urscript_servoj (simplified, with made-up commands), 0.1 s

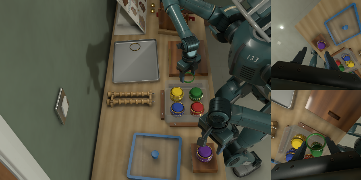R joints 121 40 -110 133 -73 75 -21, 306 -124 90, 0 0 -100, -96 -29 0, 64. L joints 133 52 -112 90 -65 103 -130, 450 309 247, -1 0 -100, 25 -97 0, 60. Torso joints 255. Base. Camera 816 716 1209, -17 -60 -78, -92 37 -8
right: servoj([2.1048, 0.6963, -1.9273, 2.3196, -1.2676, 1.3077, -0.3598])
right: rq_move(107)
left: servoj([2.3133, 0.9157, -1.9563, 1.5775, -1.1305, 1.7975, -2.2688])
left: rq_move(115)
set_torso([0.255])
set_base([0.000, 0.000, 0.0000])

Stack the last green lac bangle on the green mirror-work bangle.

right: servoj([2.0836, 0.5131, -1.8817, 2.2629, -1.2470, 1.2566, -0.2401])
right: rq_move(118)
left: servoj([2.3141, 0.9146, -1.9556, 1.5760, -1.1291, 1.7991, -2.2686])
set_torso([0.254])
